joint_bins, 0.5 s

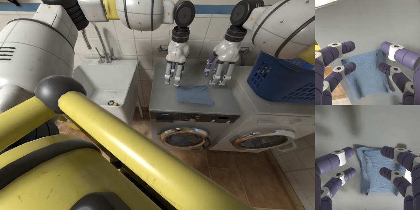R joints 101 -1 -91 52 -80 95 24, 827 50 962, 0 0 -100, -87 -50 0, 63, tips 29 -45 234, 29 44 234, -29 44 234, -29 -44 234. L joints 114 40 -105 102 -72 86 74, 679 266 962, 0 -1 -100, 97 25 0, 59, tips 29 43 235, 29 -42 235, -29 -43 234, -29 43 234. Torso joints 542. Camera 134 42 1401, 52 34 -78, 55 -84 0

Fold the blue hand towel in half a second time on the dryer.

126 119 127 115 128 129 124 79 128 128 128 128 128 128 128 128 128 128 128 128 131 135 126 131 128 128 159 76 128 128 128 128 128 128 128 128 128 128 128 128 128
